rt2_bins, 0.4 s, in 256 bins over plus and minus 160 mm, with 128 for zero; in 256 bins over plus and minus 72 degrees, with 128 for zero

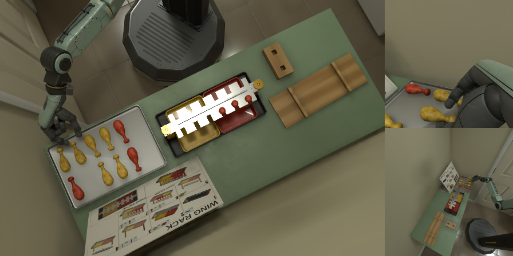R 714 132 913, 26 65 -72, 93 -37 1, 14, tips 20 33 148, 21 80 150, 8 52 90, -13 48 80. Base. Camera 564 535 2028, -9 -8 -99, -56 83 -1

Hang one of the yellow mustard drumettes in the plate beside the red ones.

0 133 122 124 130 131 124 224 128 128 128 128 128 128 128 128 128 128 128 128 128 128 128
